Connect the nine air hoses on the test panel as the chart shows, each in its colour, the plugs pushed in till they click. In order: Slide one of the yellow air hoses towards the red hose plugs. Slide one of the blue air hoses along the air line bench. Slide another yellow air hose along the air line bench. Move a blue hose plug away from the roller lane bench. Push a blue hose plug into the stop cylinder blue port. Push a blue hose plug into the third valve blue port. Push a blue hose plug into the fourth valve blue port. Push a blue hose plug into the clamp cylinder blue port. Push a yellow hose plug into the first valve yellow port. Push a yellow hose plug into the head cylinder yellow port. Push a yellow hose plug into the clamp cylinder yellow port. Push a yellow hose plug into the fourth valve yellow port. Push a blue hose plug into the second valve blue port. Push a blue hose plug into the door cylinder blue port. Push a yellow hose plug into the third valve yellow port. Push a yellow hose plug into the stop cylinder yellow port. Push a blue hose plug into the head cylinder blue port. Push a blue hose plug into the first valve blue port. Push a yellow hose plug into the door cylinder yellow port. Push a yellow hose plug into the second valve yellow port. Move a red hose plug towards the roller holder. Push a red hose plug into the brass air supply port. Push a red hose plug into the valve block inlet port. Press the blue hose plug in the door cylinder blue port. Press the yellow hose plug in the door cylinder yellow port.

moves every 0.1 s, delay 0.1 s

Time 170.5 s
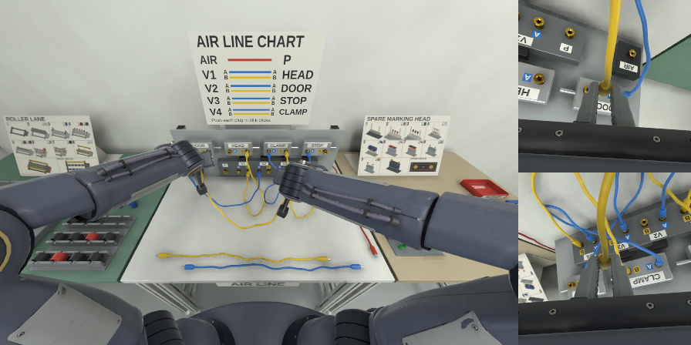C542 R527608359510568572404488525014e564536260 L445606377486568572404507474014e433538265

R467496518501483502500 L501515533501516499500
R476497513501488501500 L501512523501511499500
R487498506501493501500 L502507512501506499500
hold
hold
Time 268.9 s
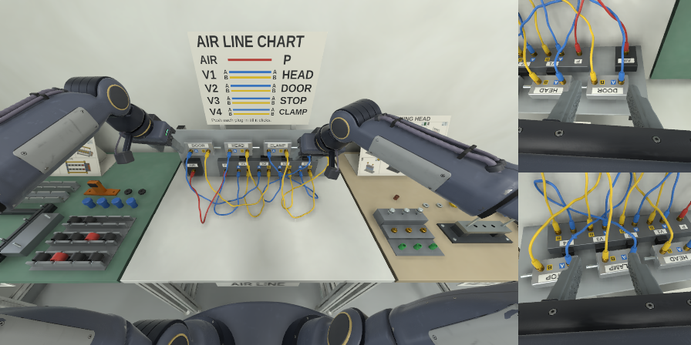C542 R539587362484582556401488488055e584542260 L432580361508585552401500514055e421540253

R556485499498497492500
R546488499498498494500
R534491499498499496500
R518496499499500498500
hold
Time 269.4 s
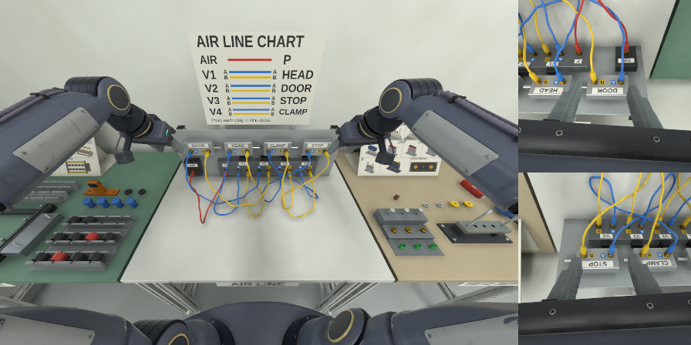C542 R563580362490585552401498484055e582541255 L432580361508585552401500514055e421540253

R500499499500500499500
R500499499
hold
hold
hold
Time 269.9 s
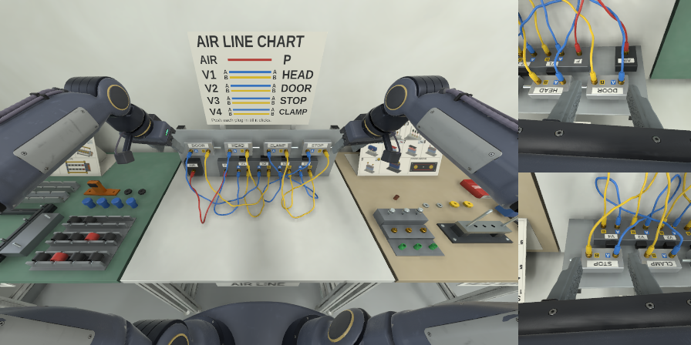C542 R566580362492586551401500484055e582541256 L432580361508585552401500514055e421540253

R499500499
R498500499
hold
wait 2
L497506506503498499470
L493513515506496498500
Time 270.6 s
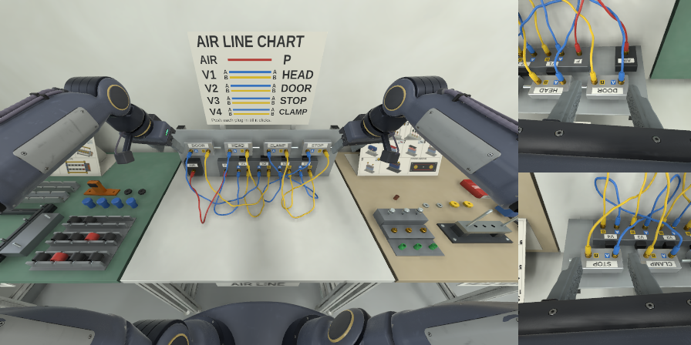C542 R566580362492586551401500484055e582541256 L432580361508585552401500514055e421540253

L488524528511494496500
L486530538515492495500
L486535543516491494500
L488535543514492495500
L492536542510495497500
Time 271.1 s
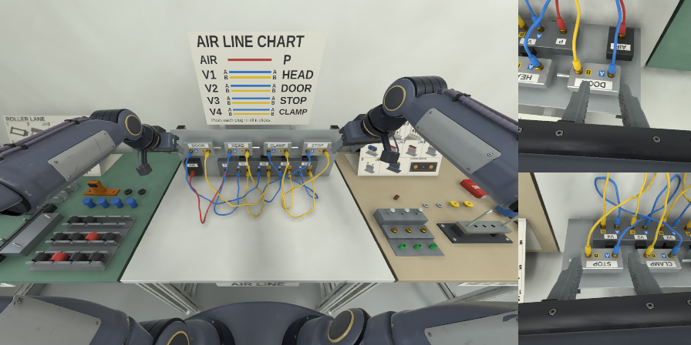C542 R566580362492586551401500484055e583541256 L427592377506573568400506503028e421540259

L498535540505498498500
L501531534502499499500
L502523527
L502515518
L501509511
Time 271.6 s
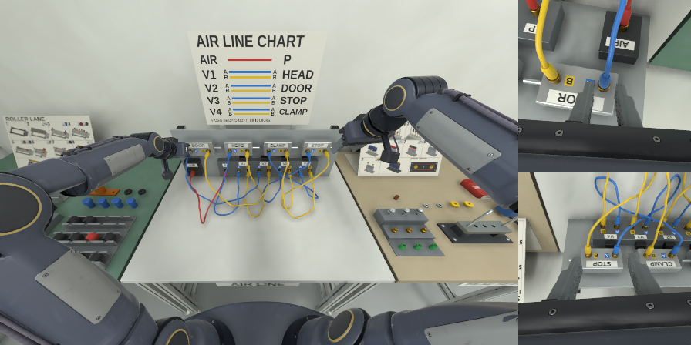C542 R566580362492585551401500484055e582541255 L425609395505567574400509499025e420545277

L501505505
hold
hold
L500499499500500500475
L500499499
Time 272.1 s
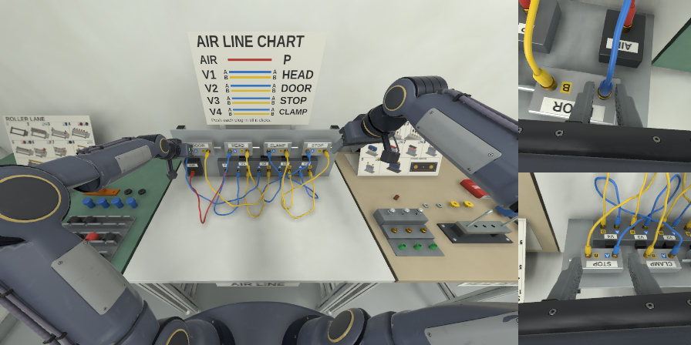C542 R566580362492586551401500484055e582541255 L425612399505567574400509499025e420546281

hold
hold
hold
hold
L500498505497500500500
L500498511494501500500
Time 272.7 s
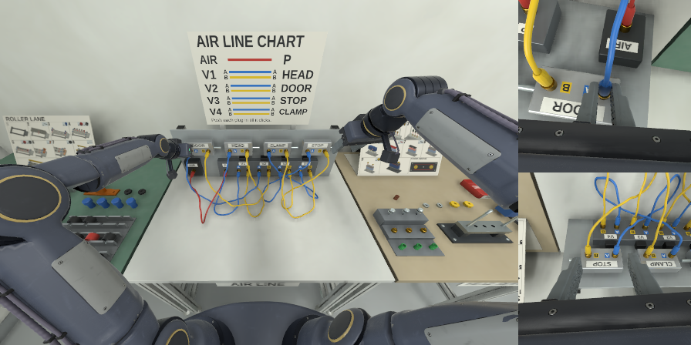C542 R566580362492586551401500484055e582541255 L425612399505567574400509499014e421546281

L500498512
hold
R500500501
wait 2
L500499505
L500499500
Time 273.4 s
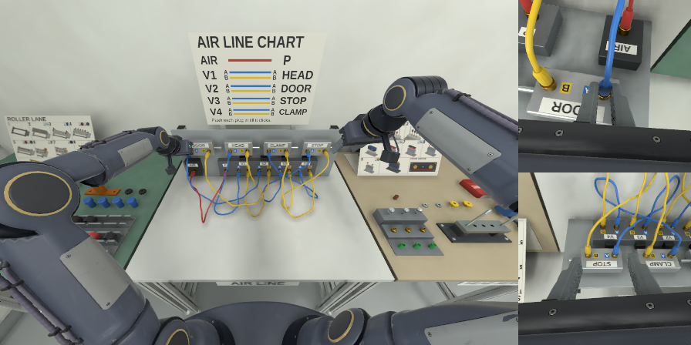C542 R566580363492585551401500484055e582541257 L425612400506573568400509499014e421548285

L500499497
L501499495
L501499495
hold
L501498495499500500500
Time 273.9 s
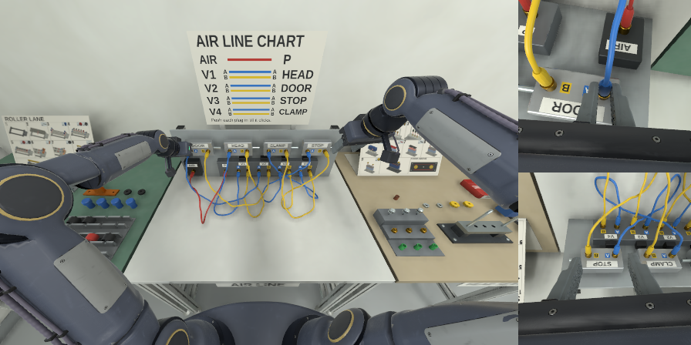C542 R566580362492586551401500484055e582541255 L425612398505570571400509499014e421547282

hold
hold
L501498501
L501498507
L500499508
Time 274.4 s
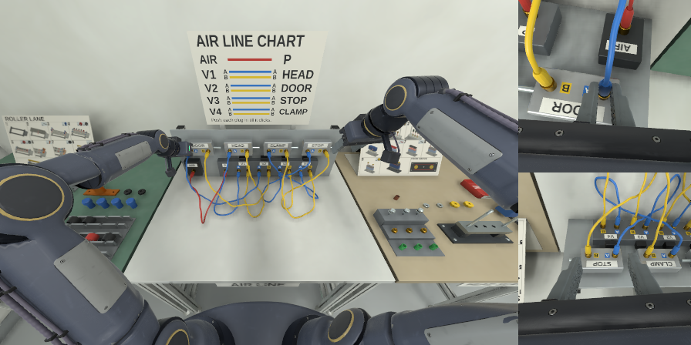C542 R566580362492585551401500484055e582541255 L425612399505571570400508499014e421547282

L500499507
L500499504
L500499502502500500511
hold
hold
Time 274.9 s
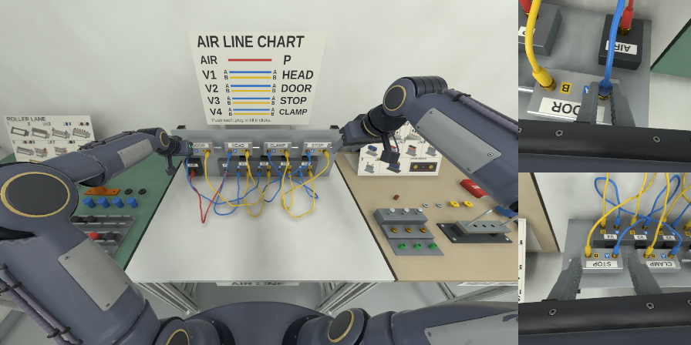C542 R566580362492585551401500484055e583541256 L425612400506572569400508499014e421547284

hold
hold
hold
L499497496
L499489489
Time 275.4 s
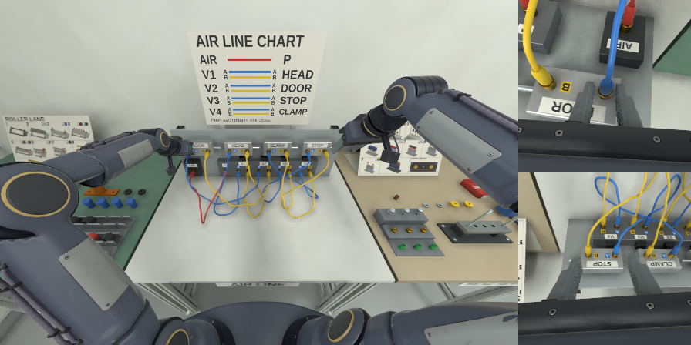C542 R566580362492586551401500484055e582541255 L425612400506571570400509499025e421547284

L499480481
L504473472501500500500
L511471469502500500500
L526477471503499500500
L539485479503499500500
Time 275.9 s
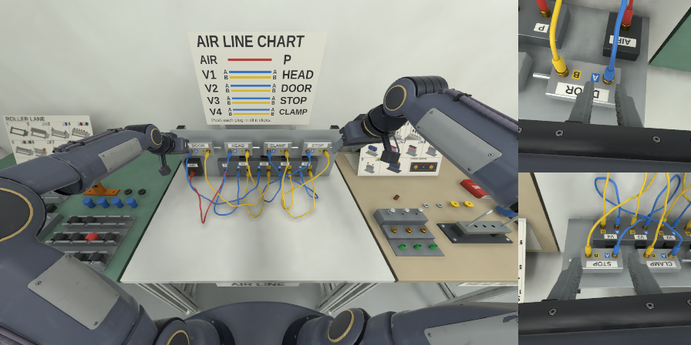C542 R566580362492586551401500484055e582541255 L427602390506570571400509499025e421543272

L541497490503500500500
L531507503
L519519517501500500500
L509525527
L503525527
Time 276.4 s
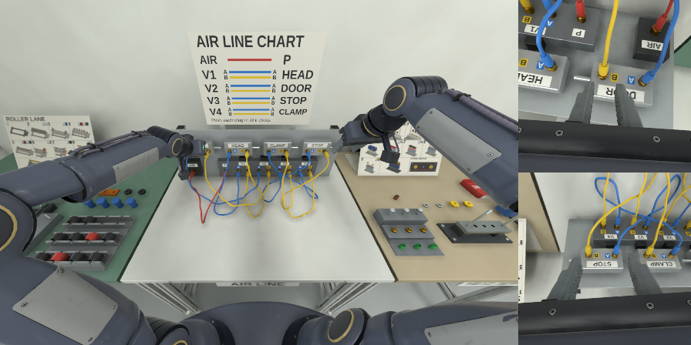C542 R566580362492586551401500484055e582541256 L443602388505567574400508499025e426541271

L500519520
L500512513
L500508508
L500503504
hold
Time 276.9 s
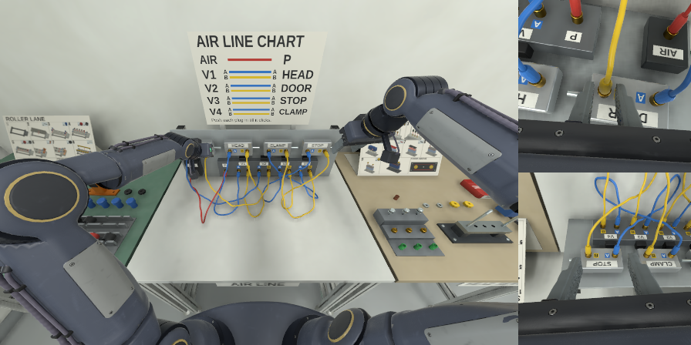C542 R566580362492585551401500484055e582541255 L444611399505567574400508499025e428544283

hold
L500499499500500500475
hold
hold
hold
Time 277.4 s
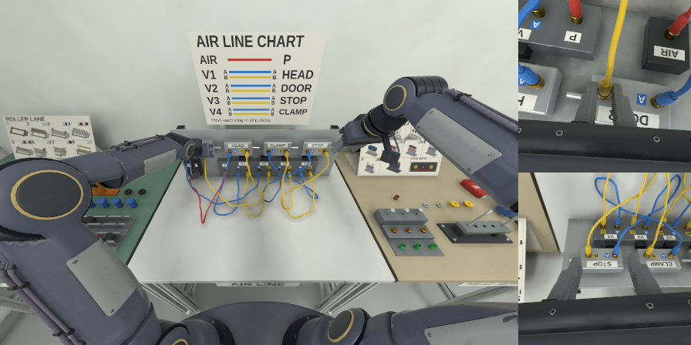C542 R566580362492586551401500484055e582541255 L444612399505567574400508499015e428545283

hold
hold
L500499505497501500500
L500498511494501500500
L500499512
hold
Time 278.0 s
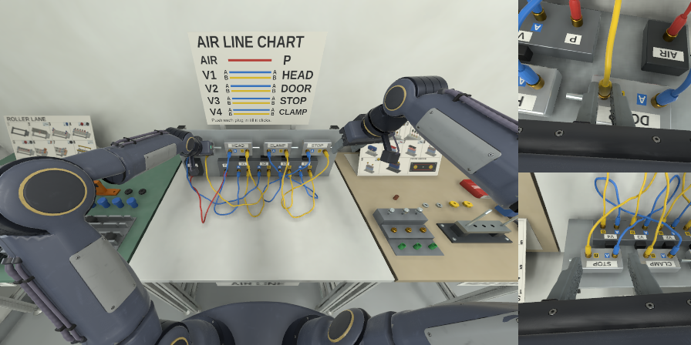C542 R566580362492585551401500484055e582541256 L444612400506572569400508500014e427546286

hold
hold
L500499505
L500499500
L500499497
L500499495
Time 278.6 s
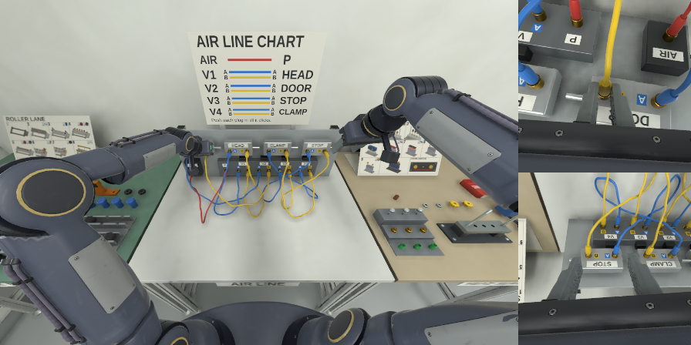C542 R566580362492586551401500484055e582541256 L444612399506571570400508499014e427546285

L501499495
hold
L501499495499500500500
hold
hold
L500499501
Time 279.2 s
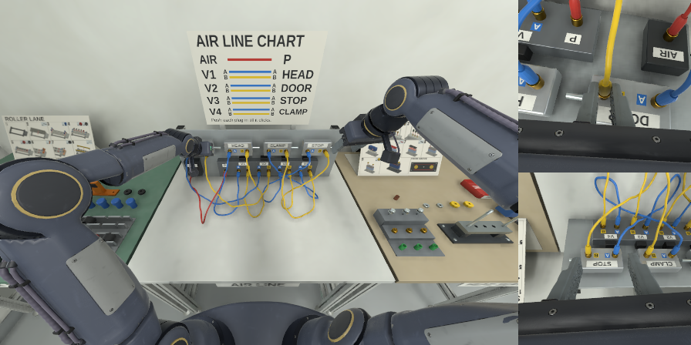C542 R566580362492586551401500484055e582541255 L444612399505570571400508499014e428545284

L500499506
L500499507
hold
L500499504
L500499503502500500511
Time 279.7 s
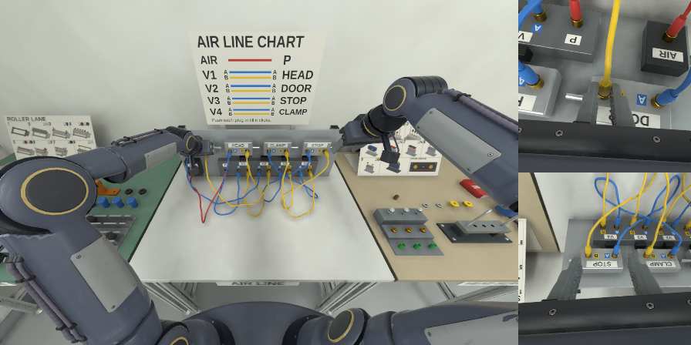C542 R566580362492585551401500484055e582541256 L444612400506572569400508499014e427546287

L500499502
hold
hold
hold
hold
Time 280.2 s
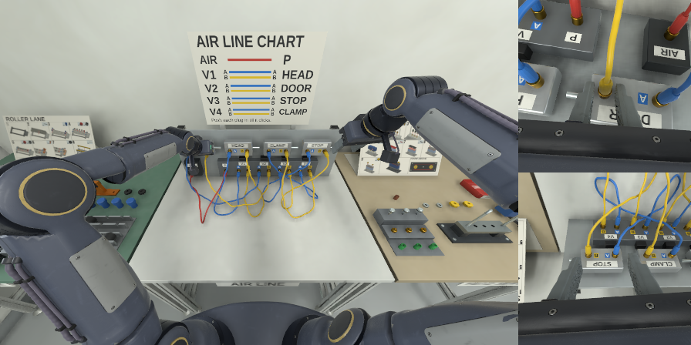C542 R566580362492586551401500484055e582541256 L444612400506571570400508500025e427546285

L499497497
L499490490
R500499498 L498482482
L497474473498501501500
L495469465495503502500
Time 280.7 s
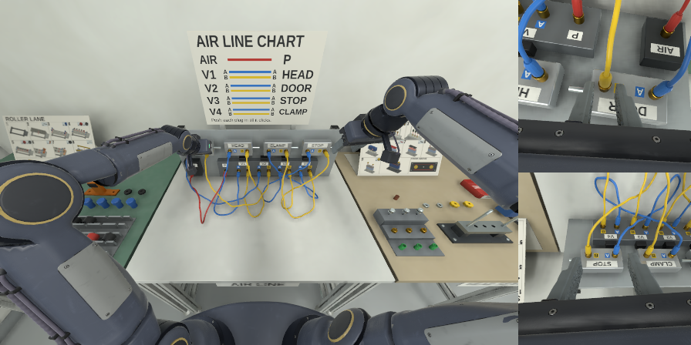C542 R566580362492586551401500484055e582541255 L444607396505571570400508499025e427544282

L491468462493504502500
L487470461493505503500
L484470460492506504500
L484470460492506504530
L484471461492505503500
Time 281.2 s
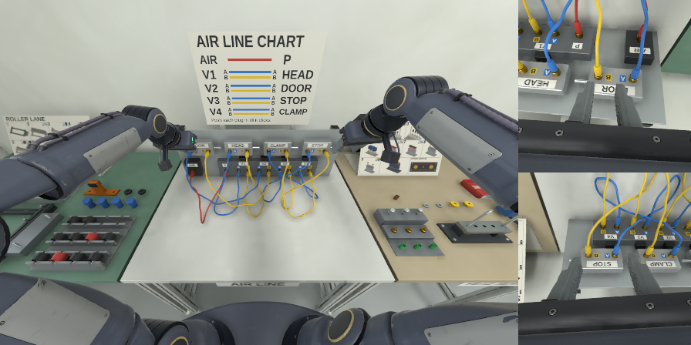C542 R566580362492586551401500484055e582541255 L438591376507579561400503507025e423541265

L485473462493505503500
L487477469494504503500
L491484478495503502500
L496492489
L498497495
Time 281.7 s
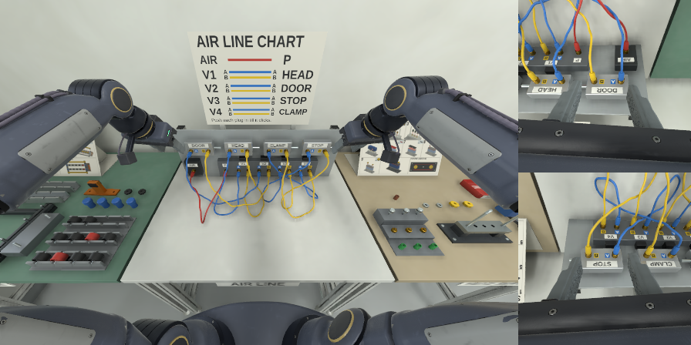C542 R566580362492586551401500484055e582541256 L432580362507585552401500514055e421540254

hold
hold
hold
hold
hold
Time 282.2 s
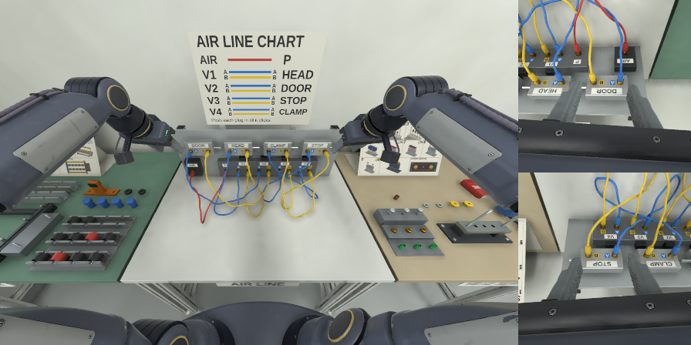C542 R566580362492585551401500484055e582541255 L432580361507585552401500514055e421540253

hold
hold
hold
hold
hold
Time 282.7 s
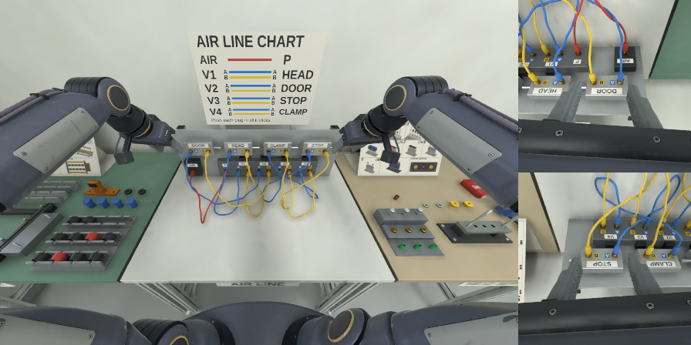C542 R566580362492586551401500484055e582541255 L432580361507585552401500514055e421540253

done
